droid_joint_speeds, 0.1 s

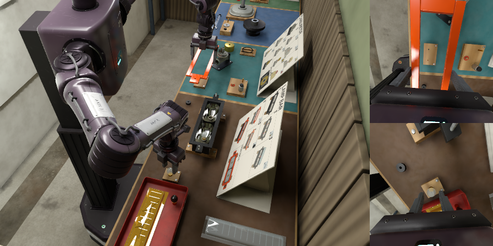R joints 89 60 -120 127 -66 -18 -82, 317 -225 64, 0 -1 -100, 82 -57 0, 38. L joints 118 68 -131 109 -73 5 26, 423 355 158, 0 0 -100, 98 -21 0, 97. Torso joints 824. Base. Camera 416 -850 950, -5 69 -72, 100 7 0

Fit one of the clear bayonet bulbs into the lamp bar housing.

[-0.15, -0.07, -0.05, -0.14, 0.16, -0.10, -0.10, 0.65, 0.00, 0.00, 0.00, 0.00, 0.00, 0.00, 0.00, 0.19, 0.000, 0.000, 0.000, 0.00]
